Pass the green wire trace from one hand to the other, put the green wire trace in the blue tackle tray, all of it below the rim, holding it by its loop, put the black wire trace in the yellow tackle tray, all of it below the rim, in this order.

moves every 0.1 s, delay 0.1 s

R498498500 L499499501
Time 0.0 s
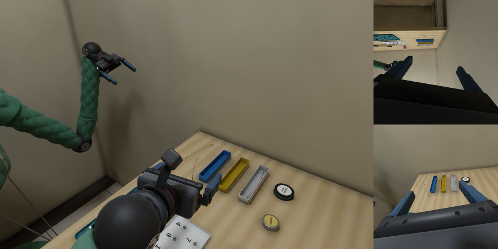C530 R502586343544528585589496455110e399613207 L429584501578541453559474576110e350680509

R498497500 L499498501
R498494500e503500503 L498494501e500496499
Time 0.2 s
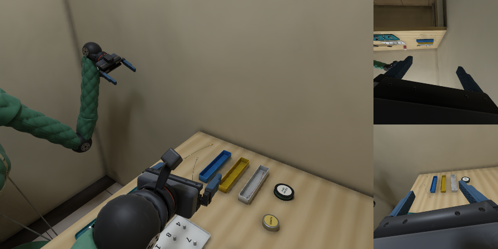C530 R502586343544528585589496455110e399613207 L429584501578541453559474576110e350680509

R499490500e503495503 L498490500e500492499
R499485500e503490503 L498485500e500487498
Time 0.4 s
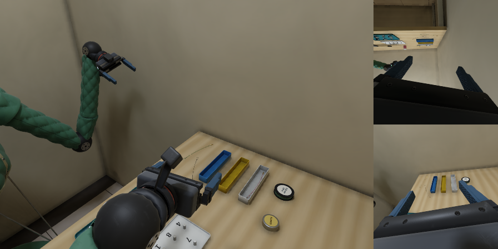C530 R502585343544528585589496455110e399612207 L429583501578541453559474576110e351680509

R498481500e503487503 L498482501e500484498
R498477501e503482503 L499477501e501479499
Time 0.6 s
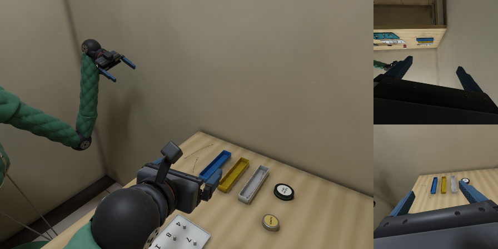C530 R502582343544528585589496455110e399609207 L429580500578541453559474576110e350677509

R498474501e504480503 L499475501e502477501
R498472500e505480503 L499473501e503475502
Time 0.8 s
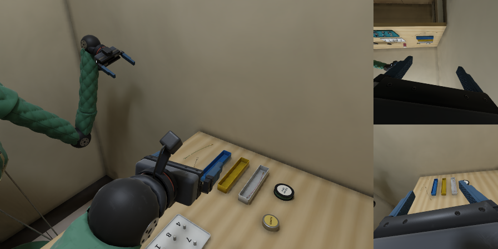C530 R502579343544528585589496455110e399605207 L429576501578541453559474576110e351673509

R498473500e504481503 L498473501e503476501
R499474500e504481503 L498474500e502476500
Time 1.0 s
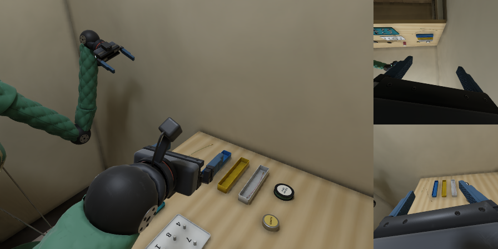C530 R502572343544528585589496455110e400600207 L429570501578541453559474576110e351667510

R499476500e504482503 L498476500e500478499
R498476500e503482503 L499477501e500479499
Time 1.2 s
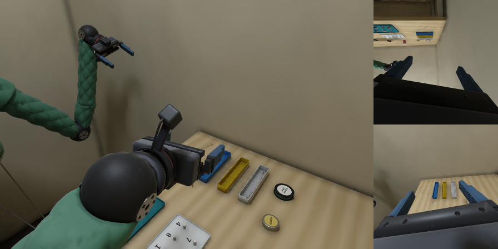C530 R502567343544528585589496455110e400595207 L429565501578541453559474576110e352662510

R498476500e503482503 L499477501e500479499
R498476500e503482503 L499478501e500479498
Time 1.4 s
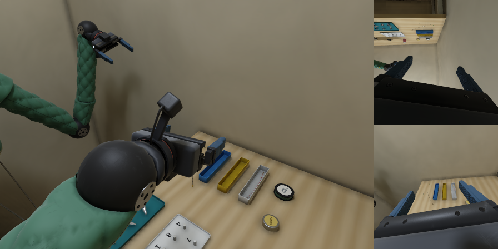C530 R502562343544528585589496455110e400590207 L429560501578541453559474576110e351658510

R498477500e504483503 L498477501e500479498
R498476501e504483503 L498476501e501478499
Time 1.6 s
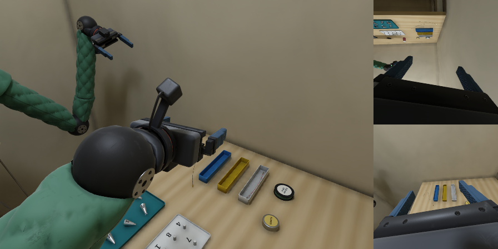C530 R502558343544528585589496455110e400586207 L429556501578541453559474576110e351653510

R498475500e504481503 L498476500e501478499
R498478500e503483503 L498479500e500480498
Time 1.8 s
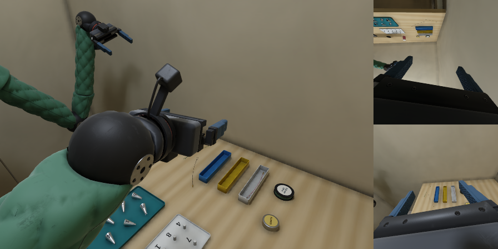C530 R502553343544528585589496455110e400581207 L429551501578541453559474576110e352648510

R498477500e504483503 L499477501e501479499
R498477500e504483504 L499477501e501479499
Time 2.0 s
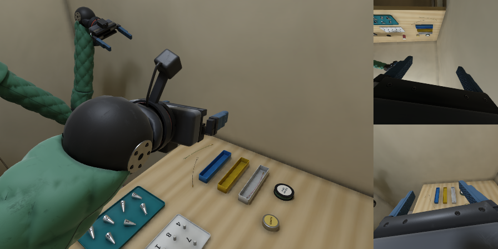C530 R502549343544528585589496455110e400577207 L429546501578541453559474576110e351644510

R498477500e504483503 L498478501e500479499
R498477500e504483504 L498478501e500480499
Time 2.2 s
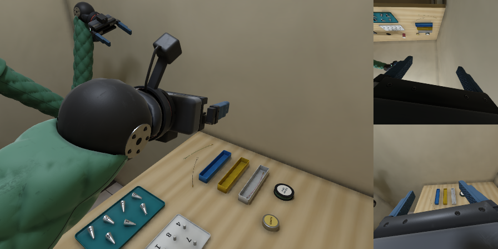C530 R502544343544528585589496455110e400572207 L429542501578541453559474576110e352639510

R498477501e504483504 L498478501e500479499
R498477500e504483504 L498478501e500479498
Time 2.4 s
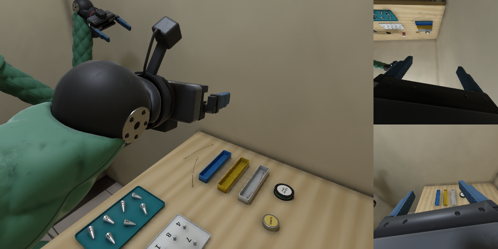C530 R502539343544528585589496455110e400568207 L429537501578541453559474576110e351635510

R498476500e504482504 L498476500e501478499
R498475500e504481503 L499475500e502477499
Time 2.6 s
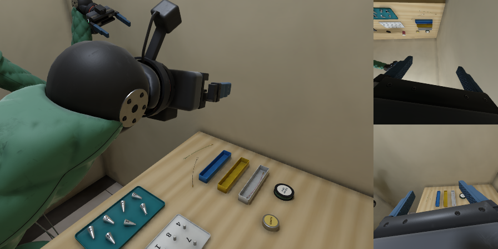C530 R502535343544528585589496455110e400563207 L429533501578541453559474576110e351631510

R498477500e504482504 L499477501e501478499
R498477500e504483504 L498478501e500479498
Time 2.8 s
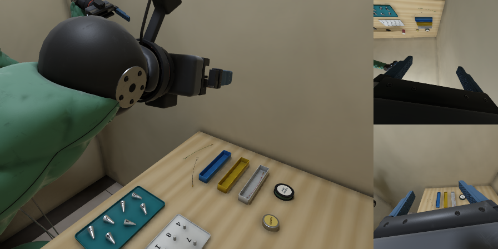C530 R502530343544528585589496455110e400558207 L429528500578541453559474576110e351626510

R498476500e504483504 L498477501e500479499
R498476500e505482504 L498477501e501478499
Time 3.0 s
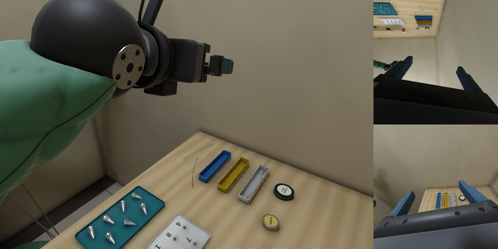C530 R502526343544528585589496455110e399554207 L429524501578541453559474576110e351621510

R498477501e504483504 L498478501e501479499
R498478501e504484504 L498479501e501480498
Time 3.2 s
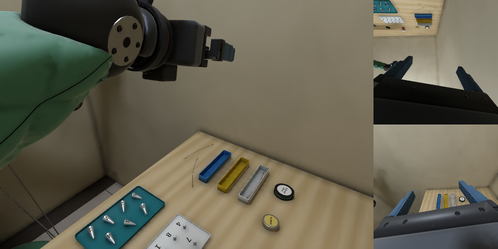C530 R502521343544528585589496455110e399549207 L429519501578541453559474576110e351617510

R498480500e503484504 L499480501e499481497
R498484500e502487503 L499484501e497484495
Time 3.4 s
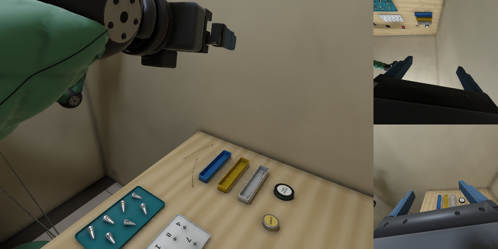C530 R502517343544528585589496455110e400545207 L429515501578541453559474576110e351613510

R498488500e503492504 L498488500e498489496
hold
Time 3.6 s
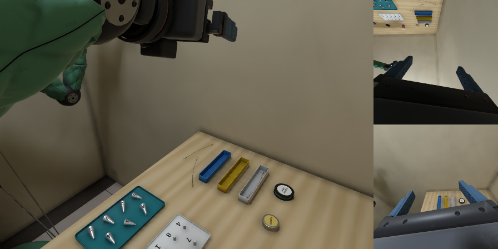C530 R502514343544528585589496455110e399541207 L429512501578541453559474576110e350609509

R498497500
hold
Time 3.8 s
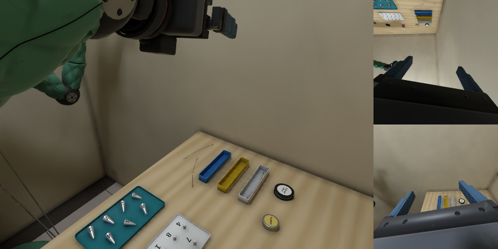C530 R502514343544528585589496455110e399540207 L429512500578541453559474576110e350608509

hold
hold
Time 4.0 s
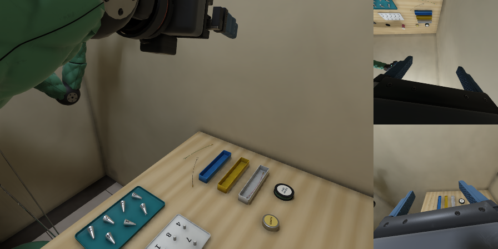C530 R502514343544528585589496455110e399540207 L429512500578541453559474576110e350608509

L498499501
L503506496504502500500e488499509
L509514491508505500493e473497521
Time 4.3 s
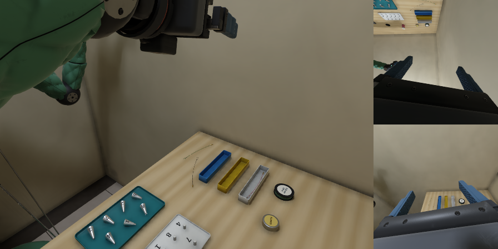C530 R502514343544528585589496455110e399540207 L429512500578541453559474576110e350608509

L515524485512508500500e461492533
L519532481515509500492e469493525
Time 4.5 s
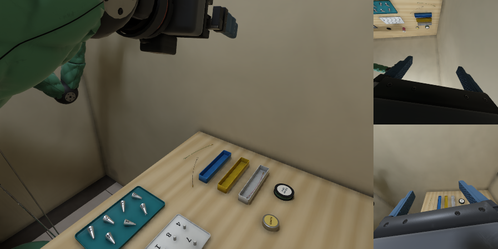C530 R502514343544528585589496455110e399540207 L431515498577544453562470573106e345607513

L522536478517510500500
L523536477517511500496
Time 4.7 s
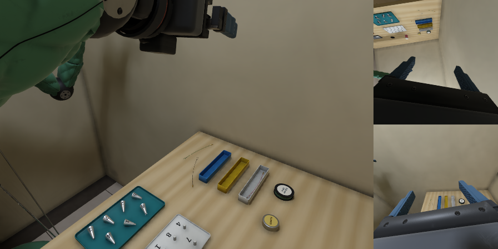C530 R502514343544528585589496455110e399540207 L434519496574548453565465567098e337606519

L524536477517511501500
L523536478517511501495
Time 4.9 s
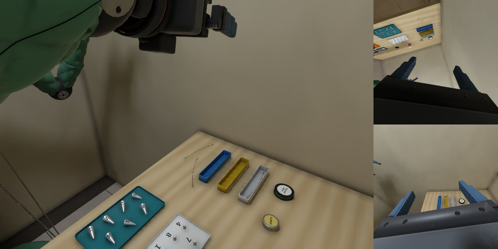C530 R502514343544528585589496455110e399540207 L440529490570555454571455555094e336605520

L523536477517511500500
L522535478517511500496
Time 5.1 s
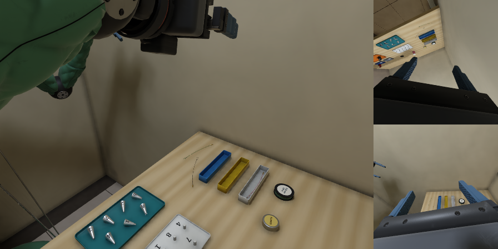C530 R502514343544528585589497455110e399540207 L446537485566561456575450543089e336605521

L522535478517510500500
L521534479517510500495
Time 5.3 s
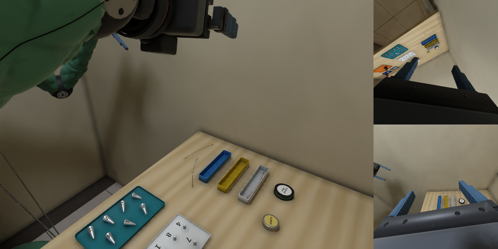C530 R502514343544528585589496455110e399540207 L451544480562566459578446531085e337604521

L521534479517510500500
L522534478517511500495
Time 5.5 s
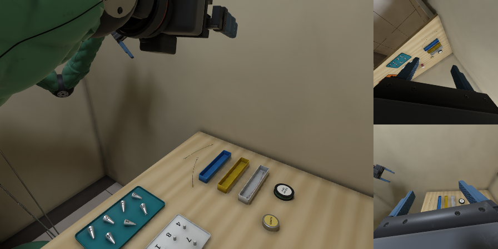C530 R502514343544528585589496455110e399540207 L455552476559571463580443518080e339603522

L523536477517511501500
L522535478517510501496
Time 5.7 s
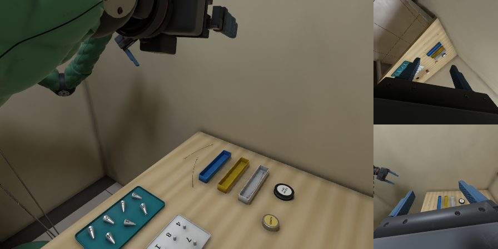C530 R502514343544528585589496455110e399540207 L460559471556576467581442505075e341601522

L522535478517510500500
L522534478517510500495
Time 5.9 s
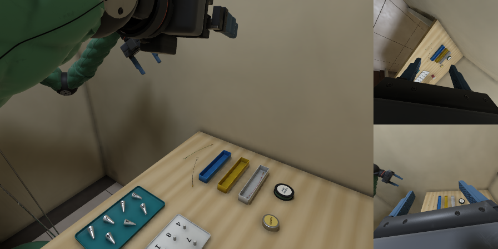C530 R502514343544528585589496455110e399539207 L466567466553580473582443491071e345600522

L523534478517511500500
L523534478517511500495
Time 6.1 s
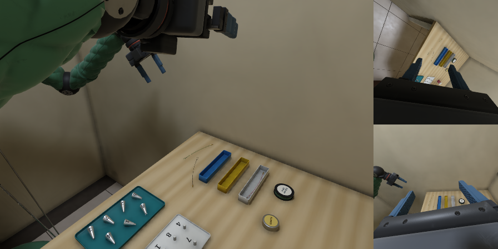C530 R502514343544528585589496455110e399539207 L469573463552582478581444481066e349599521

L523535479517511500500
L523535479517510500497
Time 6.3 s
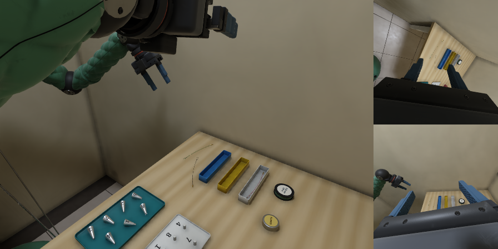C530 R502514343544528585589496455110e399539207 L476582457550585486578448465061e353598519

L525533483516510500500
L527531487516509500500
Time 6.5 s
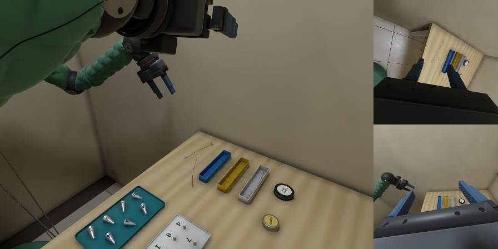C530 R502514343544528585589496455110e399539207 L481590452549587493575454453058e358597517

L529530493515509500500
L531530495515509500495
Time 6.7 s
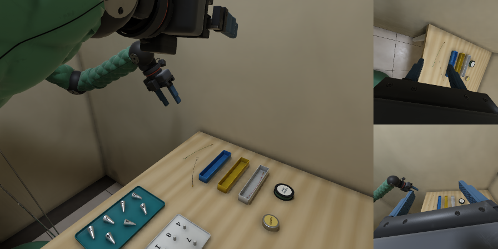C530 R502514343544528585589496455110e399539207 L485595450548588498573458445058e363596515

L533531496515510500500e529489488
L534530496515509500500e529488487
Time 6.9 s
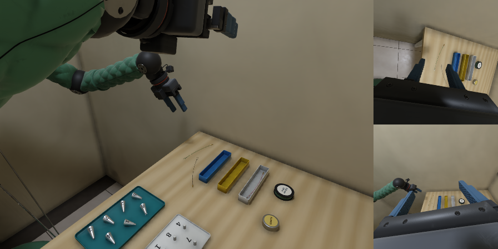C530 R502514343544528585589496455110e399539207 L494604448548588506568467434053e368594513

L534530496515509500500
L534530496515509500500
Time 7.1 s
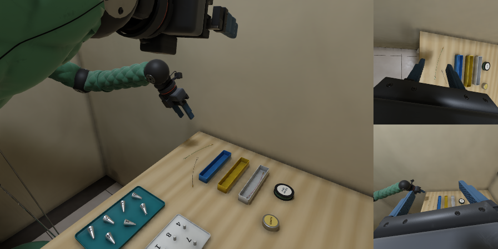C530 R502514343544528585589496455110e399539207 L501610447548587512563475427053e373592511

L533530496515509500500
L531528496514509500493
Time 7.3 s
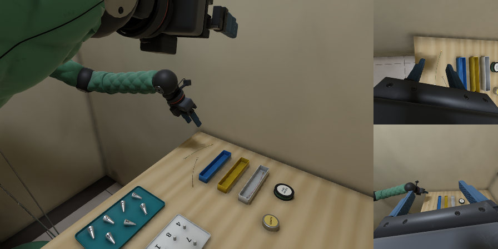C530 R502514343544528585589496455110e399539207 L507616447549586517560482422053e378590507

L526523497512508500500
L519517498509506500500
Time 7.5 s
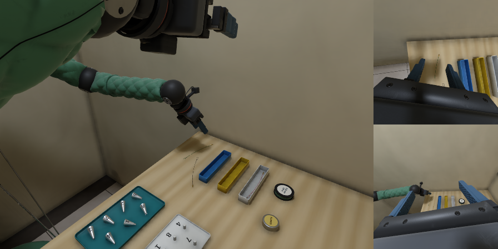C530 R502514343544528585589496455110e399539207 L515624445550583524553493416053e383589503

L510508499
hold
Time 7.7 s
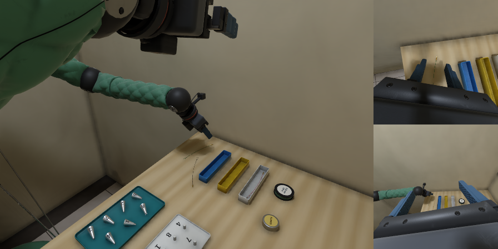C530 R502514343544528585589496455110e399539207 L520628445551581528549499413046e386588500

hold
hold
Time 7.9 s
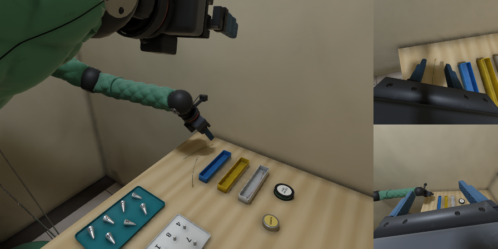C530 R502514343544528585589496455110e399539207 L521629445551581528548500413046e387587500

hold
hold
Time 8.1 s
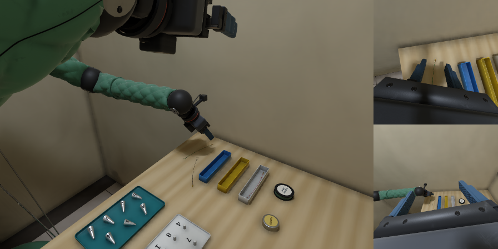C530 R502514343544528585589496455110e399539207 L521629445551581528548500413046e387587500

hold
hold
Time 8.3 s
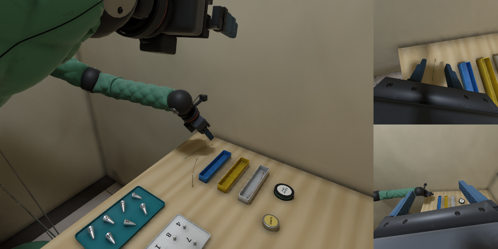C530 R502514343544528585589496455110e399539207 L521629445551581528549500413046e387587500

L497497501
Le504497498
hold
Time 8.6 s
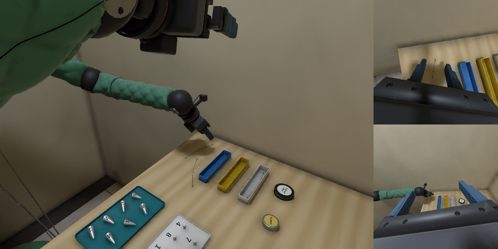C530 R502514343544528585589496455110e399539207 L521629445551581528549500413046e387588500

hold
hold
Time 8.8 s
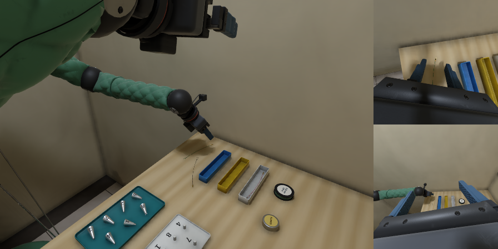C530 R502514343544528585589496455110e399539207 L521628445551581528549499413046e387587501

L504506503500500500488
L509513505500500500474
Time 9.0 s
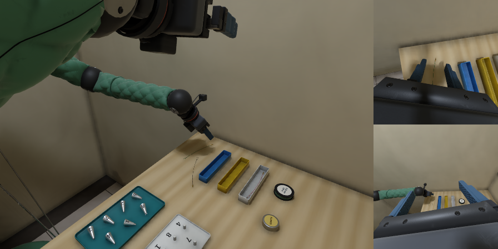C530 R502514343544528585589496455110e399539207 L521628445551581528549500413046e387587501

L512519506
L513520505
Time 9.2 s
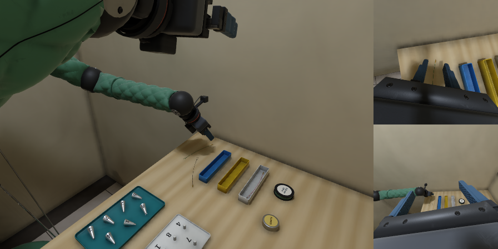C530 R502514343544528585589496455110e399539207 L523631446551581528549500413027e388587499

L509517505
L505512504
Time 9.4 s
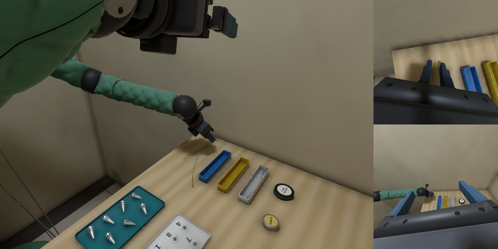C530 R502514343544528585589496455110e399539207 L526636447551581528549500413020e389588497

L502508502
L501506501
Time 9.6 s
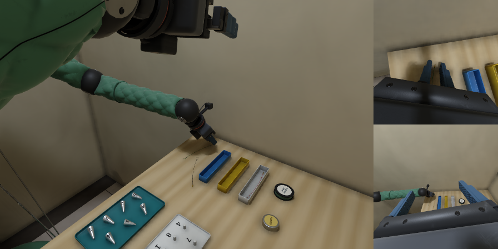C530 R502514343544528585589496455110e399539207 L527639448551581528549500413020e389588496

hold
hold
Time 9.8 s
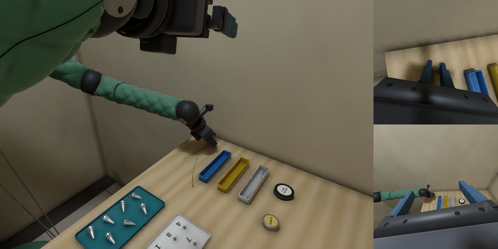C530 R502514343544528585589496455110e399539207 L527641448551581528549500413020e389589495

L499498501
L499498501500501500480e506496497
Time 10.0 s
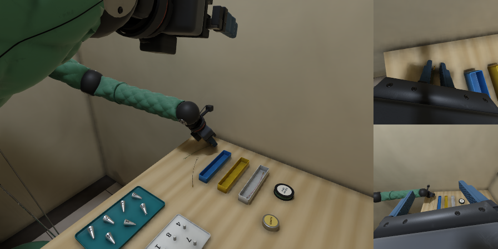C530 R502514343544528585589496455110e399539207 L528641448551581528549500413020e389589495

hold
L499498501500500500500
